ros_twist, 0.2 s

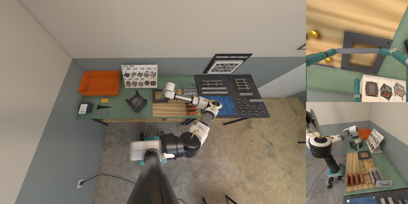R 552 -172 935, 25 4 -97, 34 93 13, 109, tips 0 -65 199, 58 36 199, -43 25 200. Base. Camera 36 -14 1974, 39 -2 -92, -7 -100 0

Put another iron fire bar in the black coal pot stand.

twist: {linear: {x: 0.126, y: 0.225, z: 0.024}, angular: {x: 0.00, y: 0.03, z: 0.30}}
gripper: {position: 0.100}
thumb: {thumb_x: 0.000, thumb_y: -0.003, thumb_z: -0.001}
index: {index_x: 0.006, index_y: 0.007, index_z: -0.004}
middle: {middle_x: -0.006, middle_y: 0.003, middle_z: -0.003}
cmd_vel: {linear: {x: 0.000, y: 0.000}, angular: {z: 0.00}}
